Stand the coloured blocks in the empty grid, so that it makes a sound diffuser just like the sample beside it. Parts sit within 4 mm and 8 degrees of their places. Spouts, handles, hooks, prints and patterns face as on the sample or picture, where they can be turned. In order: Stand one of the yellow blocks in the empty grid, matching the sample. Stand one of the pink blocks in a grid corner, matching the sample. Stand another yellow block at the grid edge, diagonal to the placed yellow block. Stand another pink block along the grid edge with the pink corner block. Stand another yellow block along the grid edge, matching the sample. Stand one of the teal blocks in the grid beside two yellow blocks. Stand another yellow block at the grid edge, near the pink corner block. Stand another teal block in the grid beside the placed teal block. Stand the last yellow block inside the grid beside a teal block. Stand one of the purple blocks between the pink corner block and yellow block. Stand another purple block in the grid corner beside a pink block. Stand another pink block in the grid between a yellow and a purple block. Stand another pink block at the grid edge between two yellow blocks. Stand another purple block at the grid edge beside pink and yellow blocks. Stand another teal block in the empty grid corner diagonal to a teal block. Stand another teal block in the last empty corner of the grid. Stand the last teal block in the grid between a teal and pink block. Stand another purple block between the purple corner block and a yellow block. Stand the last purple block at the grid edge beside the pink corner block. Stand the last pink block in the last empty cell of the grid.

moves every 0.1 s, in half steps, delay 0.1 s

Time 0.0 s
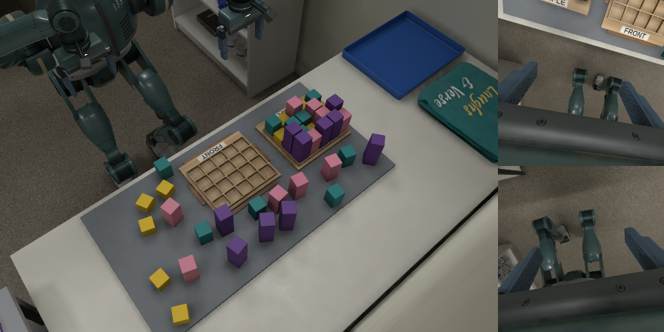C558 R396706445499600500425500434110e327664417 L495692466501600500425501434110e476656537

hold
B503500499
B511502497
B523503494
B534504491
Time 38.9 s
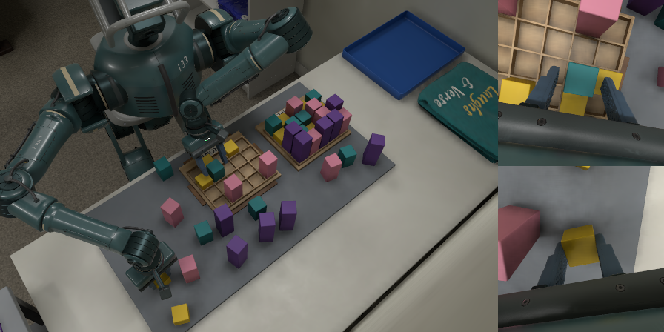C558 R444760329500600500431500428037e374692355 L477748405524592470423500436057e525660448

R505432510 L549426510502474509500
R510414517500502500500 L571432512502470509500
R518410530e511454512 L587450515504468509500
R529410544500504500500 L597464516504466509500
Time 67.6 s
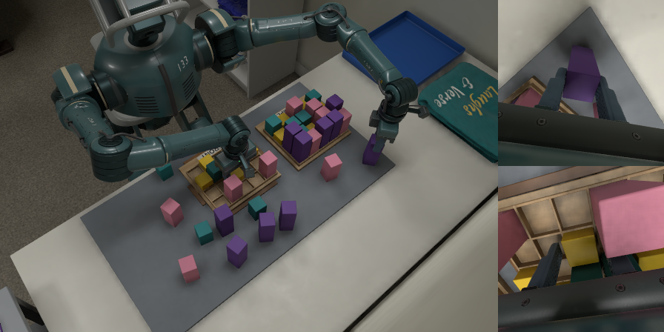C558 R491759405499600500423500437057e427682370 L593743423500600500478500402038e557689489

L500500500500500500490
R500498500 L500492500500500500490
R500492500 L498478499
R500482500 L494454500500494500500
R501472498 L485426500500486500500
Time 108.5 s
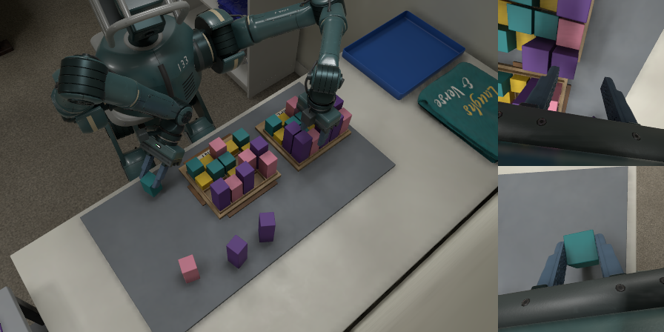C558 R430747391458571443419500558037e418648393 L544727418500600500563500422057e554680492

R500500500 L500500500
hold
R500504500
R500510500
R502516499
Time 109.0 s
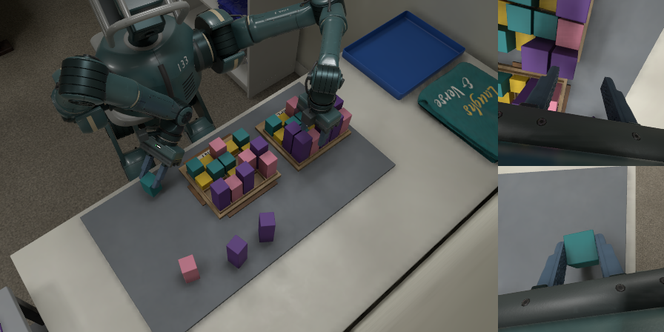C558 R430748391458570443419499559037e419649392 L544727418500600500563499422057e554680492

R502520499
R500522500
R500520500
R500516500
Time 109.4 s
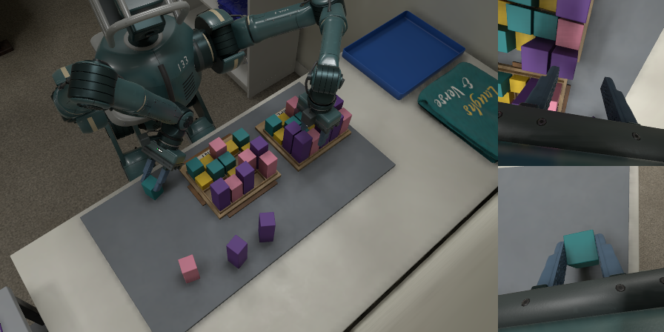C558 R431752391458570443419499558037e422651392 L544727418500600500563499422057e554680492

R500514500
R500510500
hold
hold
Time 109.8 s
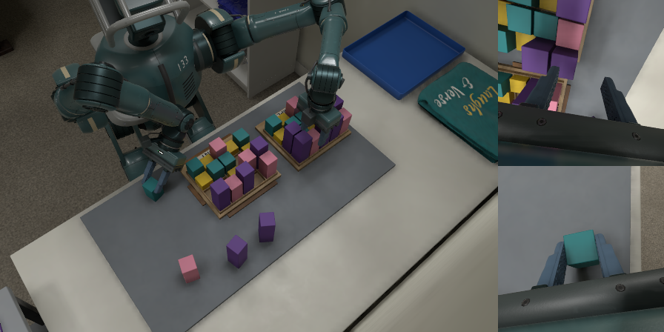C558 R431754391458570442419499558037e425653392 L544727418500600500563499422057e554680492

R499506502500500500520
hold
hold
hold
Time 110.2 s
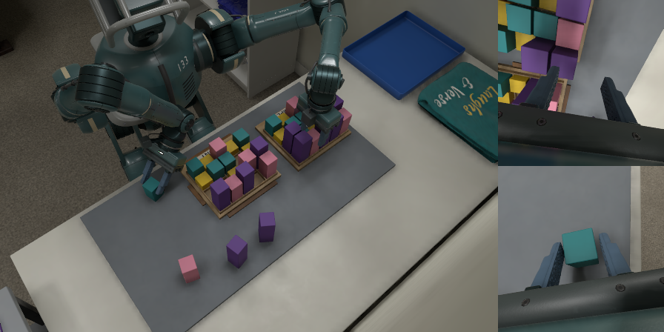C558 R431755392458570443419499558052e425653392 L544727418500600500563500422057e554680492

hold
hold
R501496498
R500488500
R500484500506500495500
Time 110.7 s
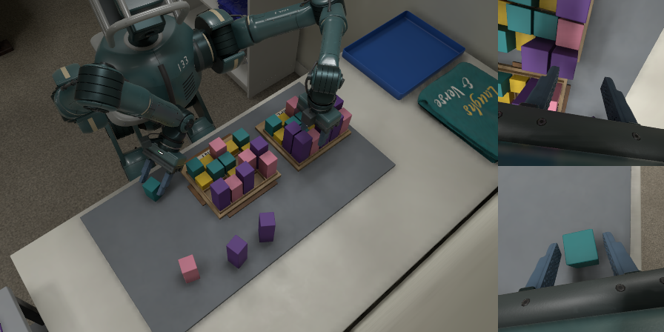C558 R431754391458570442419499558057e424652392 L544727418500600500563499422057e554680492

R501486502513500491500
R503486503521500485500
R503484505526500481500
R503482505529500479500
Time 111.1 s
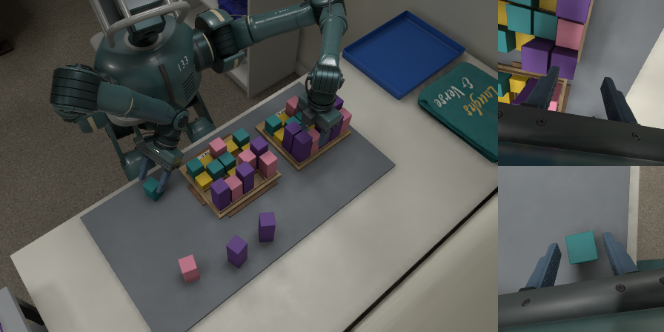C558 R431751392465580452419499558057e415650388 L544727418500600500563499422057e554680492

R503480505529500479500e402498463
R503480503529500479500e400506465
R501480502529500479500e398518464
R498486499531500480500e400528465
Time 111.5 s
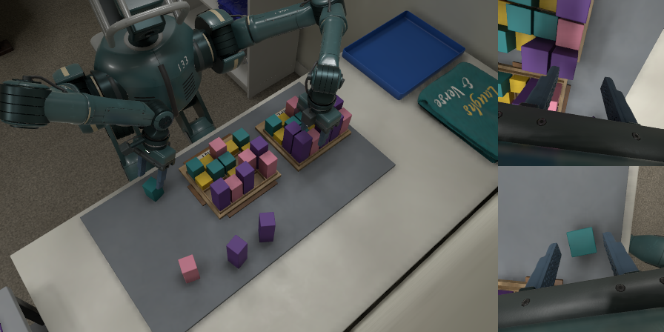C558 R432746393479593471419500558057e393650379 L544727418500600500563499422057e554680492

R495496494529500479500
R495504494526500481500
R498512499523500484500
R501512502518500487500
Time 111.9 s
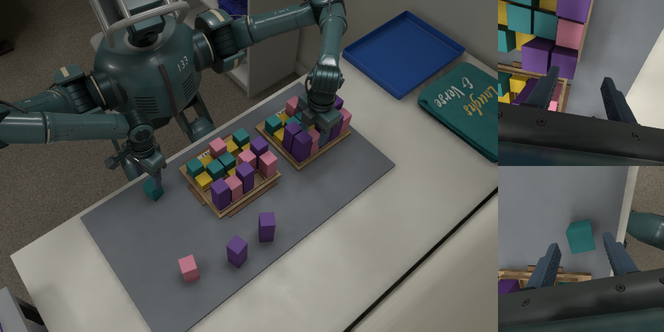C558 R431746392494600492419499558057e373658372 L544727418500600500563499422057e554680492

R501508502510500493500
R502504501506500495500
hold
hold
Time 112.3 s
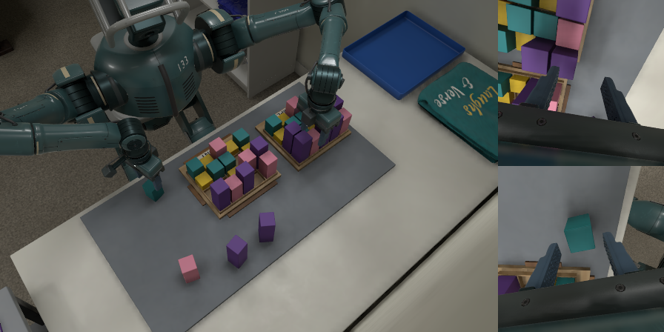C558 R431747393500600500419500558057e366664369 L544727418500600500563499422057e554680492

hold
R500506500499502502500
R502516501
R502530501
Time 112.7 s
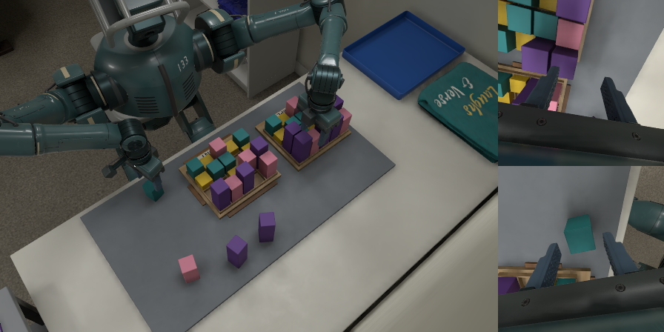C558 R431749393499600500419499559057e367664368 L544727418500600500563499422057e554680492

R500538500
R500534500
R500524500
R500512500
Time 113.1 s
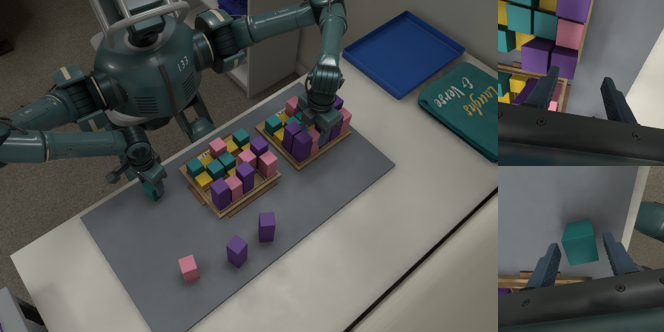C558 R432756393499600500419499559057e370666366 L544727418500600500563499422057e554680492

hold
hold
R500500500500500500460
R500500500500500500460
R500500500500500500460
